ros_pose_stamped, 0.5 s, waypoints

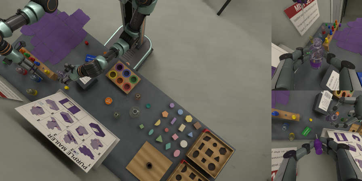R 681 -31 354, 10 40 -91, -28 89 36, 12, tips 0 -14 144, 12 15 146, -12 16 146. L 605 74 255, 52 -64 -56, -85 -44 -29, 30, tips 0 24 144, 12 -24 146, -12 -24 146. Base. Camera 560 552 1303, -13 -10 -99, -62 78 0
right_pose: {position: {x: 0.6811, y: -0.0311, z: 0.3535}, orientation: {x: -0.128, y: 0.970, z: 0.194, w: 0.076}}
right_gripper: {position: 0.0121}
right_thumb: {thumb_x: 0.0000, thumb_y: -0.0138, thumb_z: 0.1443}
right_index: {index_x: 0.0115, index_y: 0.0149, index_z: 0.1462}
right_middle: {middle_x: -0.0115, middle_y: 0.0158, middle_z: 0.1465}
left_pose: {position: {x: 0.6049, y: 0.0739, z: 0.2551}, orientation: {x: 0.715, y: -0.516, z: 0.455, w: 0.122}}
left_gripper: {position: 0.0303}
left_thumb: {thumb_x: 0.0000, thumb_y: 0.0235, thumb_z: 0.1444}
left_index: {index_x: 0.0115, index_y: -0.0237, index_z: 0.1460}
left_middle: {middle_x: -0.0115, middle_y: -0.0241, middle_z: 0.1457}
base: {forward: 0.0000, left: 0.0000, turn_left: 0.000}

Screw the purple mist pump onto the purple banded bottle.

right_pose: {position: {x: 0.6812, y: -0.0268, z: 0.3575}, orientation: {x: -0.118, y: 0.969, z: 0.202, w: 0.077}}
right_gripper: {position: 0.0003}
right_thumb: {thumb_x: 0.0000, thumb_y: 0.0137, thumb_z: 0.1285}
right_index: {index_x: 0.0115, index_y: -0.0079, index_z: 0.1357}
right_middle: {middle_x: -0.0115, middle_y: -0.0101, middle_z: 0.1336}
left_pose: {position: {x: 0.6050, y: 0.0736, z: 0.2553}, orientation: {x: 0.715, y: -0.516, z: 0.455, w: 0.122}}
left_gripper: {position: 0.0156}
left_thumb: {thumb_x: 0.0000, thumb_y: -0.0064, thumb_z: 0.1304}
left_index: {index_x: 0.0115, index_y: 0.0005, index_z: 0.1367}
left_middle: {middle_x: -0.0115, middle_y: -0.0011, middle_z: 0.1376}
base: {forward: 0.0000, left: 0.0002, turn_left: 0.000}
